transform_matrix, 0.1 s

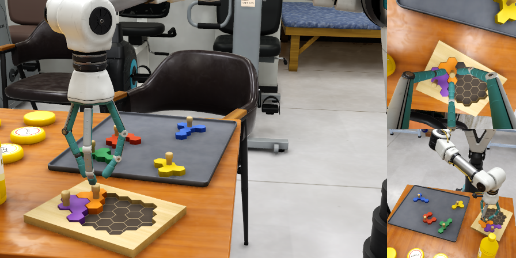R 616 130 66, 0 1 -100, -94 35 0, 29, tips 0 -21 199, 18 11 200, -18 11 199. Camera 291 1029 478, 14 -94 -32, -99 -16 1
matrix: -0.350 -0.937 0.005 0.616 -0.937 0.350 0.006 0.130 -0.008 -0.002 -1.000 0.066; gripper: 0.029; thumb: 0.000 -0.021 0.199; index: 0.018 0.011 0.200; middle: -0.018 0.011 0.199

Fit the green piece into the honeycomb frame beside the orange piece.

matrix: -0.350 -0.937 0.003 0.629 -0.937 0.350 0.006 0.094 -0.006 0.000 -1.000 0.089; index: 0.018 0.010 0.200
